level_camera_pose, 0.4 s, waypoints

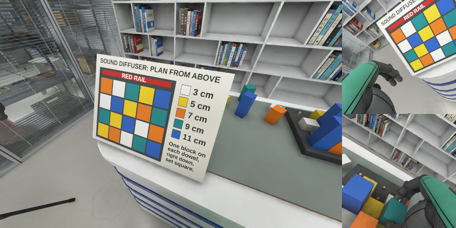R 642 258 279, -18 98 5, 37 2 93, 35, tips 15 21 124, 24 71 125, 6 71 126, -10 43 56, -22 42 51. L -314 138 121, 1 100 0, -20 0 -98, 62, tips 15 -8 124, 24 -86 125, 6 -86 125, -10 -40 66, -21 -39 60. Base. Head 0 22. Camera 391, 0 66 75, 100 0 0
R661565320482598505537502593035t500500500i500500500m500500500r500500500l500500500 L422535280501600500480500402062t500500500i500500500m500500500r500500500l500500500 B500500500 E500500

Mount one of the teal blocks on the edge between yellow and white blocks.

R661566320482598505537502593020t500511498i500494499m500495498
